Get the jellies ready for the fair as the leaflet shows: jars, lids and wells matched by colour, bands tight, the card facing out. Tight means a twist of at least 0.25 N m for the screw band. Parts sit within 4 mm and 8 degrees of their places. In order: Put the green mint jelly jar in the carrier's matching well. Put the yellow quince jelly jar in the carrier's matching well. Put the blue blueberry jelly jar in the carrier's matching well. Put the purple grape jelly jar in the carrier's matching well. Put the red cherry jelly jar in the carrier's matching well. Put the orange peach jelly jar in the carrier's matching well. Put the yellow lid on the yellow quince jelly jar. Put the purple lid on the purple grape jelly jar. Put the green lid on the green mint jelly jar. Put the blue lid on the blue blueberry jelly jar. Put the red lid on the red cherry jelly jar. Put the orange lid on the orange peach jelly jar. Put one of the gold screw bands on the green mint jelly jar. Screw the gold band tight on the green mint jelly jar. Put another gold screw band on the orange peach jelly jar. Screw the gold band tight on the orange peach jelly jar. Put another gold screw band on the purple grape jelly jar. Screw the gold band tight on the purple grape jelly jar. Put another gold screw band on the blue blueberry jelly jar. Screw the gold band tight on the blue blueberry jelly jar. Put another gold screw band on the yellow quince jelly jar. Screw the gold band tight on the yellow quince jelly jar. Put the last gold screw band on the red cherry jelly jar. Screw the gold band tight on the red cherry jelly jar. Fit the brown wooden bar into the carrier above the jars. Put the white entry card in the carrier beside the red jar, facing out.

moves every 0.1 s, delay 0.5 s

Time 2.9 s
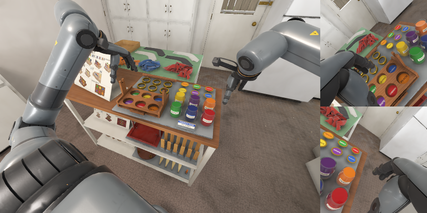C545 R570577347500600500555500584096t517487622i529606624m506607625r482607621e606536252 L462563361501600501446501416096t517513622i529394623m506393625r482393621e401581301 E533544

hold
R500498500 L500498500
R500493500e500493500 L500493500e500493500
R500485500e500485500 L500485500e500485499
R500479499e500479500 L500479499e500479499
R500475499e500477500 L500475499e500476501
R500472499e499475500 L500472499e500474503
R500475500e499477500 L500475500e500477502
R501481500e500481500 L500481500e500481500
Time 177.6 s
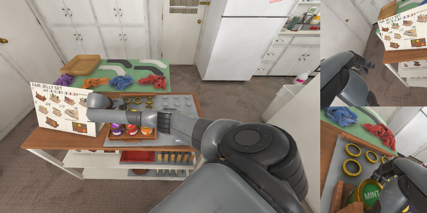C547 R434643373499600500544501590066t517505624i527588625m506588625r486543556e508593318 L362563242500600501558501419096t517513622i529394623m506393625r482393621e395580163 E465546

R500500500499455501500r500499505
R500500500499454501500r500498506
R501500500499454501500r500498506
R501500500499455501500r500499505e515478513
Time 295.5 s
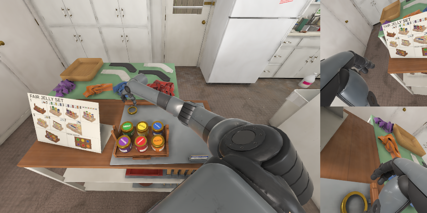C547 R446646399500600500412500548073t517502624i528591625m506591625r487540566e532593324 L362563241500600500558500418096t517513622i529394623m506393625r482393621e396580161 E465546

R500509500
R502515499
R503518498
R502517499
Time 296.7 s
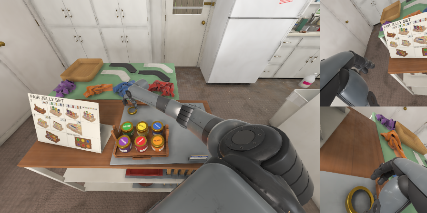C547 R447654399500600500412500548073t517502624i528591625m506591625r487540566e530595324 L362562242500600501558501419096t517513622i529394623m506393625r482393621e395580163 E465546

R502515500t500497500m500503500
R501522500
R500522500
R500518499
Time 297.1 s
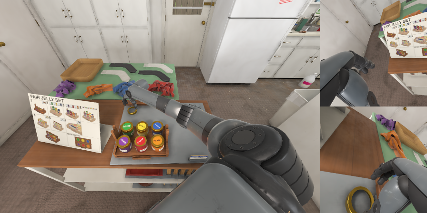C547 R446654399500600501412500548073t517502624i528591625m506591625r487540566e529595324 L362562242500600501558501419096t517513622i529394623m506393625r482393621e395580163 E465546

R500510500500500499500
R501504500
hold
hold
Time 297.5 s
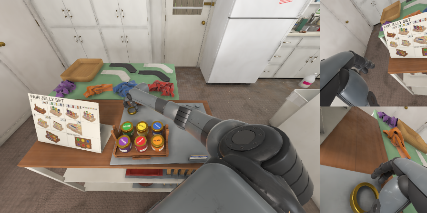C547 R447661399500600500412500548080t516498624i528595625m506595625r487540566e527596324 L362562242500600501558501419096t517513622i529394623m506393625r482393621e395580163 E465546

R500500500
Rt500504500i500495500m500495500
Rt500510500i499490500m500489500
Rt500503500i500499500m500498500
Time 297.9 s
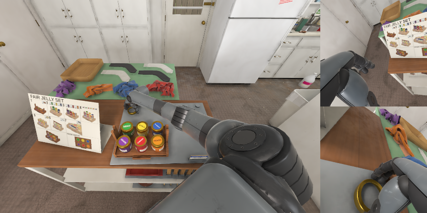C547 R447665399501600500412501548080t516498624i528595625m506595625r487540566e524596323 L362562242500600501558501419096t517513622i529394623m506393625r482393621e395580163 E465546

Rt501513500i500495500m500494499r500500498
Rt500498500m500499500r500500501
Ri500497500m500501500r500500501
Rt500508500i500498500m500496500r500500501
Rt501524498i500494500m500490499r500500497
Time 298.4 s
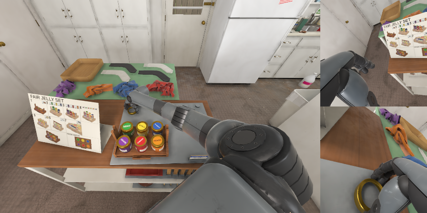C547 R447665399501600500412501548071t517503624i527589625m506590625r487540566e524596323 L362562242500600501558501419096t517513622i529394623m506393625r482393621e395580163 E465546

Rt502533495i499486499m500484497
Rt502530496i499484499m500484497r500500497
Ri499482499m500482497r500500497
R500499500t502526496i499484499m500483497r500500497
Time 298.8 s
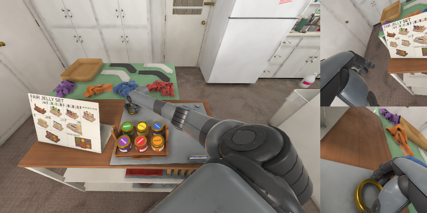C547 R447665399501600500412501548067t516504624i527587625m506588625r487540567e524596323 L362562242500600501558501419096t517513622i529394623m506393625r482393621e395580163 E465546

R500494500t502524497i499486499m500485498r500500497
R500486500t502522497i499488499m500486498r500500497
R500475499t502521498i499489499m500488498
R499463497t502520499i499491500m500489499r500501498
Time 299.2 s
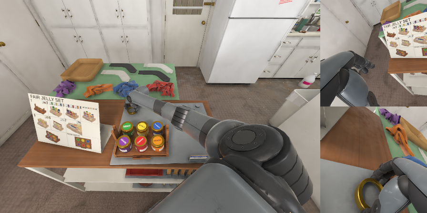C547 R447665399501600500412501548062t516509624i527587625m506588624r487540564e524596323 L362562242500600501558501419096t517513622i529394623m506393625r482393621e395580163 E465546

R498455493499500501500t502517499i500493500m500491499r500501498
R497454488t502516499
R494455483r500501499
R492459475t501516499
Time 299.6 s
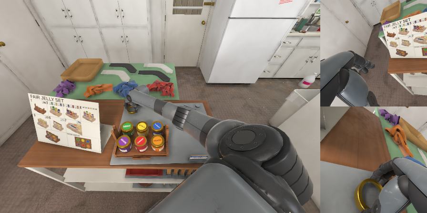C547 R447662399501600500412501548062t516508624i527585625m506586625r487540560e526596323 L362562242500600501558501419096t517513622i529394623m506393625r482393621e395580163 E465546

R490467468r500502499
R488476463e510503498
R489485464e507505497
R491493472
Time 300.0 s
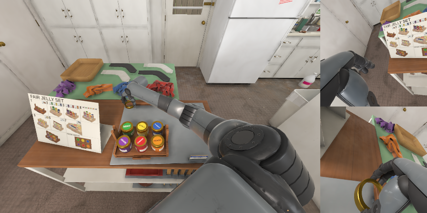C547 R446644396500600500412500548063t517507624i527586625m506586625r487541557e533596325 L362562242500600501558501419096t517513622i529394623m506393625r482393621e395580163 E465546

R494498483500499501500
hold
R500500499499500500500
hold
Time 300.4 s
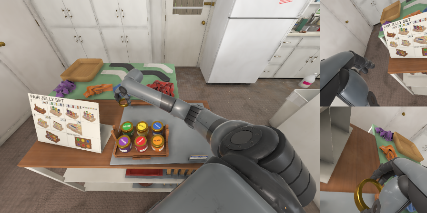C547 R442630383500600500412500548063t517507624i527586625m506586625r486543556e538597325 L362562242500600501558501419096t517513622i529394623m506393625r482393621e395580163 E465546

hold
hold
hold
R499499500
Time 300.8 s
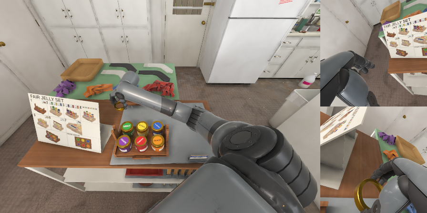C547 R439628374499600500412499547063t517507624i527586625m506586625r486543556e540599323 L362562242500600501558501419096t517513622i529394623m506393625r482393621e395580163 E465546

hold
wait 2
B497500501
B488500501
B475500500
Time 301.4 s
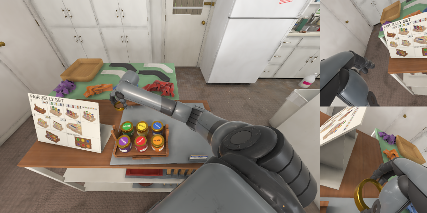C547 R439628374499600499412500547063t517507624i527586625m506586625r486543556e539598323 L362562242500600501558501419096t517513622i529394623m506393625r482393621e395580163 E465546

B463500499
B452500499
B444500500
B439500500
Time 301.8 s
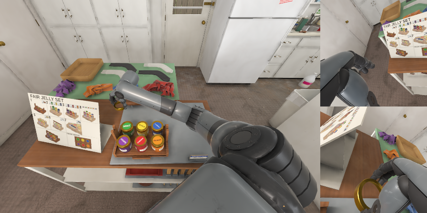C547 R439628374500600499412500547063t517507624i527586625m506586625r486543556e539598323 L362562241500600500558501419096t517513622i529394623m506393625r482393621e395580163 E465546

Rt500516499 B438500500
B439500500
B443500500
B450500499
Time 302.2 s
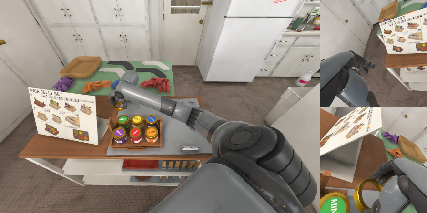C547 R439628374500600499412500547063t517507624i527586625m506586625r486543556e537598326 L362562241500600500558501419096t517513622i529394623m506393625r482393621e393580165 E465546

B461500499
B472500500
B485500500
hold
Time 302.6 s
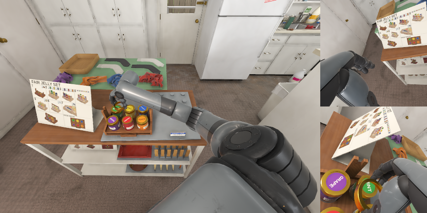C547 R439628374499600499412500547063t516507624i527586625m506587625r486543556e537598326 L362562242500600501558501419096t517513622i529394623m506393625r482393621e393580166 E465546

hold
hold
hold
hold
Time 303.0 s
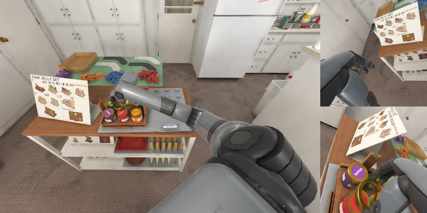C547 R439627375499600500412499547063t516507624i527586625m506587625r486543556e538598325 L361562242499600501558501419096t517513622i529394623m506393625r482393621e394580165 E465546

R501509499502500503500
R501521500503500506500
R502526501503500507500
R502523501503500507500
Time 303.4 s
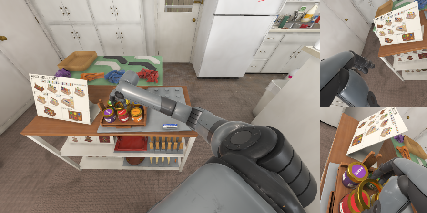C547 R439628374500600499412500547063t516507624i527586625m506587625r486543556e540598323 L362562241500600501558501419096t517513622i529394623m506393625r482393621e395580162 E465546

R501517500
R500509499
R498504499
R497503500
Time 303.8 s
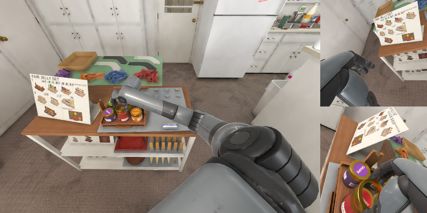C547 R439633374494600502412494547063t516507624i527586625m506587625r486543556e541601321 L362562242500600501558501419096t517513622i529394623m506393625r482393621e395580163 E465546

R498503500500500499500
R499503500500500498500
R500504500500500496500
R499503500501500494500
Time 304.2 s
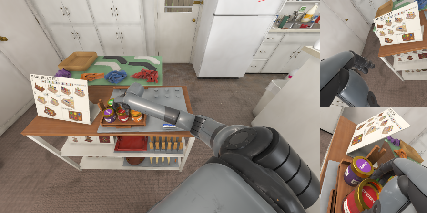C547 R439640375489599504413488547063t516507624i527586625m506587625r486543556e543604318 L362562242500600501558501419096t517513622i529394623m506393625r482393621e395580163 E465546

R499502500501500494500
R499502500500500495500
hold
hold
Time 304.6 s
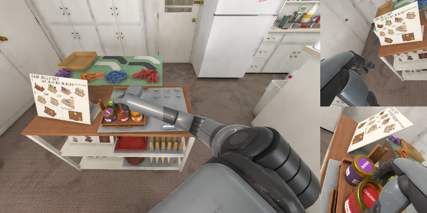C547 R438641375491600504412490547063t516507624i527586625m506587625r486543556e542604318 L362562242500600501558501419096t517513622i529394623m506393625r482393621e395580163 E465546

hold
hold
hold
R501500500
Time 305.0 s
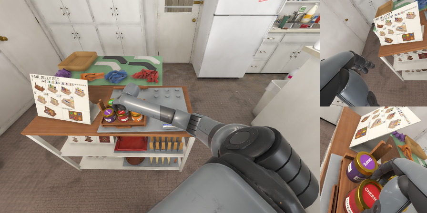C547 R438642375499600505412497547063t516507624i527586625m506587625r486543556e539603319 L362562242500600501558501419096t517513622i529394623m506393625r482393621e395580163 E465546

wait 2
Rt502512500i500494500m500493499
Rt500504500i500498500m500498500
Rt500499500i500501500m500501500
Ri500501500m500501500
Rt500498500i500502500m500502500
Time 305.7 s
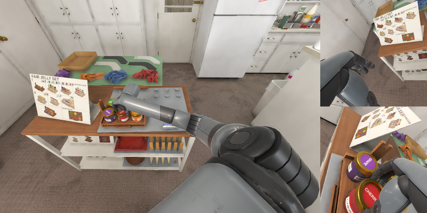C547 R439642375499600505412497547063t516507624i527586625m506587625r486543556e539603319 L362562242500600501558501419096t517513622i529394623m506393625r482393621e395580163 E465546

Rt500498500i500502500m500502500
Rt500497500i500502500m500502500
Rm500501500
Rt500499500r500499503
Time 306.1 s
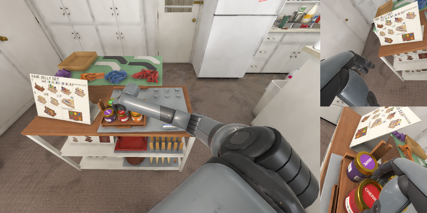C547 R439642375499600505412497547065t516506624i527587625m506588625r486543556e539603319 L362562242500600501558501419096t517513622i529394623m506393625r482393621e395580163 E465546

R500500501498500500500r500499505
R499500502496500499500r500499505
R499500502496500499500t501500500r500499505
Rr500499505
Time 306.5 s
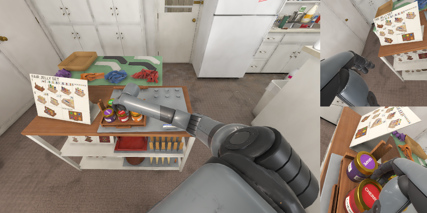C547 R439642375499600505412497547070t516503624i527589625m506590625r486543556e539603319 L362562242500600501558501419096t517513622i529394623m506393625r482393621e395580163 E465546

Rr500499504
Rr500499503
Rt500503500i500498500m500497500
Rt500505500i500495500m500495500
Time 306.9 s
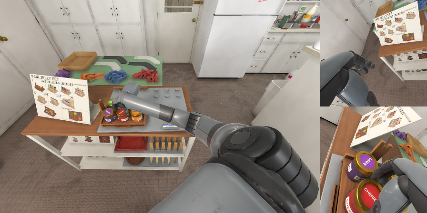C547 R438642375500600501412500547071t516503624i527590625m506590625r487542561e538602320 L362562242500600501558501419096t517513622i529394623m506393625r482393621e395580163 E465546

R500500500500502500500t500505500m500495500
R500501500500505500500t500501500i500501500m500500499
R500502500500508500500t500513500i500495500m500495499r500500499
R500504500500513500500t501525498i499489500m500489498r500500497
R500506500501520500500t503533495i499484499m500485498
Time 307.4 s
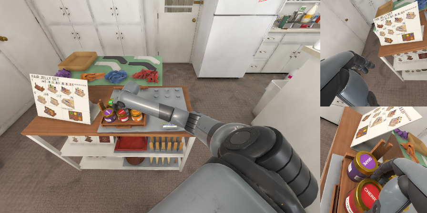C547 R438642375500600500412500547070t517503624i527589625m506590625r487540566e538602320 L362562242500600501558501419096t517513622i529394623m506393625r482393621e395580163 E465546

R500507500500533499500t503530496m500486498r500500497
R500506500500545499500i499484499m500485498r500500497
R500506500500551499500t503525497i499486499m500487498r500500497
R500506500500553499500t503522498i499488500m500489499r500500497
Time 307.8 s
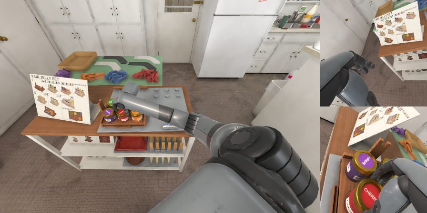C547 R438643375500600500415500553065t516506624i527587625m506587624r487540566e537603319 L362562242500600501558501419096t517513622i529394623m506393625r482393621e395580163 E465546

R501505500500553499500t503519499i499490500m500490500r500500497
R501505500500552499500t503518499i499491500m500492500
R500506500500553498500t502516499r500501498
R500506500500548498500t502517499m500492499
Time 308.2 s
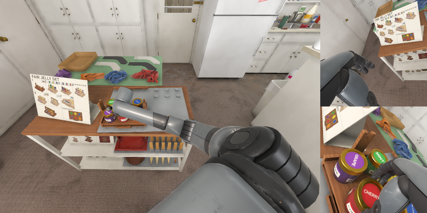C547 R438643376500600500449500586062t516508624i527586625m506586624r487540562e531608314 L362562242500600501558501419096t517513622i529394623m506393625r482393621e394580163 E465546

R501505499500530499500t502518499i499490500r500501499
hold
R501505500499502499500m500491499r500501499
hold
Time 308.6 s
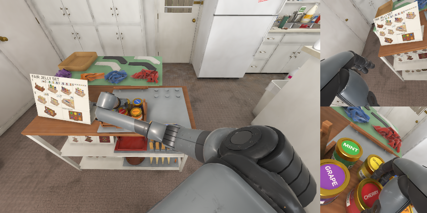C547 R438643376499600500525500597062t517507624i527586625m506586624r487540559e512606308 L362562242500600501558501419096t517513622i529394623m506393625r482393621e395580163 E465546

hold
R500501500t502514500i499492500m500493500
R501500500499499500500t501505500i500497500m500498500
R502499500499495500500t500499500i500501500m500501500
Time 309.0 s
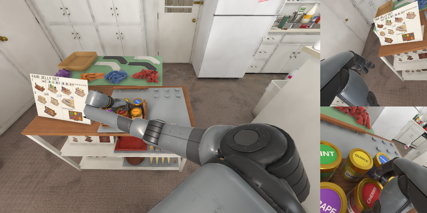C547 R438644376500600501565499576062t516508623i527586625m506586624r487542558e498597306 L362562242500600501558501419096t517513622i529394623m506393625r482393621e395580163 E465546

R501498500500490500500t500499500i500501500
R501498500500476500500t499499500i500502500m500502500
R501498500500462501500t499498500i500502500m500502500e542525506
R501499500499456501500t499498500i500503500m500503500
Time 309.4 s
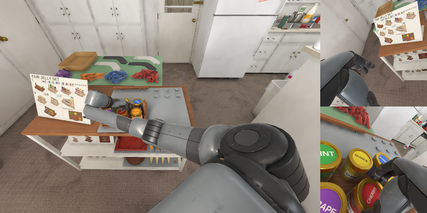C547 R438643375500600500566499575063t517507624i527586625m506586625r486542557e497596306 L362562242500600501558501419096t517513622i529394623m506393625r482393621e395580163 E465546

R501501500499455500500t500498500i500502500m500502500r500499501
R500501500500455500500i500500499r500499504e543510510
R500500500500454501500i500499500r500499505
R500500501499455501500r500499506
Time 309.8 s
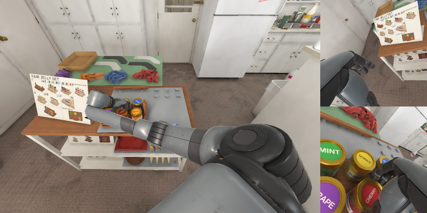C547 R439643375501600500550500587067t517505624i527588625m506588625r486542557e504601306 L362562242500600501558501419096t517513622i529394623m506393625r482393621e395580163 E465546

R501500501499455501500r500499505
R501500501499455501500r500499504
R500499501499458501500
R499498501499474501500r500500501
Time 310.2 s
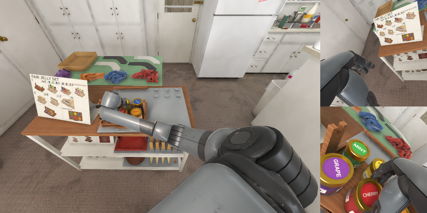C547 R438643375501600500485500599071t516503624i528590625m506590625r487541558e522608310 L362562241500600501558501419096t517513622i529394623m506393625r482393621e395580163 E465546

hold
Rt500501500
R500500500500500501500r500500501
hold
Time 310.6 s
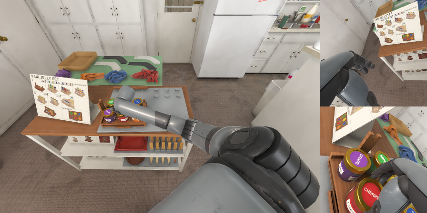C547 R439643375501600501425500566071t517503624i528590625m506590625r487540565e535606316 L362562242500600501558501419096t517513622i529394623m506393625r482393621e395580163 E465546

R501500501
hold
hold
R500499500t500505500i500496500m500495500
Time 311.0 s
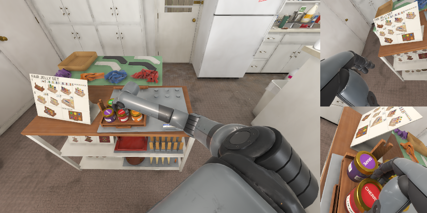C547 R438643375500600500412500548071t517503624i527590625m506590625r487540566e537603319 L362562242500600501558501419096t517513622i529394623m506393625r482393621e395580163 E465546

R500498500500501499500
R500498500500503499500t500505500i500496500m500495500
R500499500500506500500t500506500i500498500m500498500
R500501499500511500500t501518499i499492500m500492499r500500498
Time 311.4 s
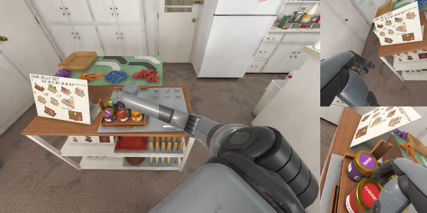C547 R438643375500600501412499547071t517503624i527590625m506590625r487540567e537603319 L362562241500600501558501419096t517513622i529394623m506393625r482393621e395580163 E465546

R500504499500516500500t502530497i499486500m500486498r500500497
R500506499500525500500t503532495i499485499m500484497r500500497
R500507499500539500500i499484499m500484497r500500497
R500506500500549499500t504528496i499485499r500500497
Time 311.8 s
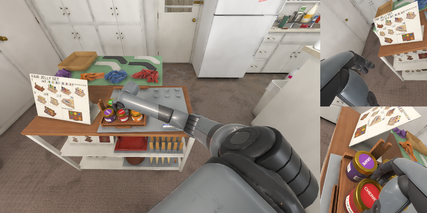C547 R438642375500600500414500550065t517506623i527588625m506587625r487540567e537603319 L362562241500600501558501419096t517513622i529394623m506393625r482393621e395580163 E465546

R500505500500552499500t504526497i499487499m500486498r500500497
R500506500500552499500t503523498i499489500m500488499r500500497
R500505500500553499500t503520499i499490500m500490499r500500497
R501505500500552499500t502518499i499492500m500491499
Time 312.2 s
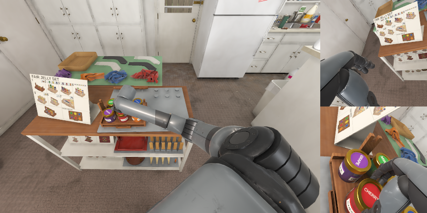C547 R438643376500600500434500575062t515508623i527587625m506587625r487540564e534606316 L362562242500600501558501419096t517513622i529394623m506393625r482393621e394580163 E465546

R501505500500553498500t502516499r500501498
R501505499500541498500t502518499
R501505499500520499500t502520499i499490500m500490499r500501499
Rt502521499m500489499r500501499
